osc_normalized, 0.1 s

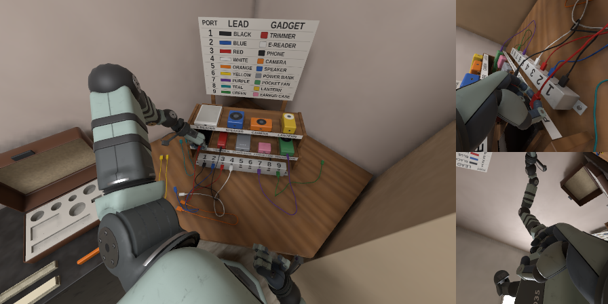R 229 7 1012, 12 1 99, -20 98 1, 14, tips 15 21 91, 14 58 92, 6 36 62, -9 34 55. L 407 473 904, 18 7 -98, -44 90 -1, 3, tips 17 -27 91, 15 -48 92, 6 -38 53, -9 -36 47. Base. Head 40 49. Camera 109 50 1463, 50 42 -76, 64 -77 0

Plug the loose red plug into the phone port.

[0.000, 0.000, 0.000, 0.000, 0.000, 0.000, 0.65, 0.000, 0.000, 0.000, 0.000, 0.000, 0.000, 0.000, 0.000, 0.000, 0.000, 0.000, 0.000, 0.002, 0.005, -0.006, 0.000, 0.000, 0.000, 1.00, 0.000, 0.000, 0.000, 0.000, 0.000, 0.000, 0.000, 0.000, 0.000, 0.000, 0.000, 0.000, 0.000, 0.000, 0.000, 0.000, 0.000]
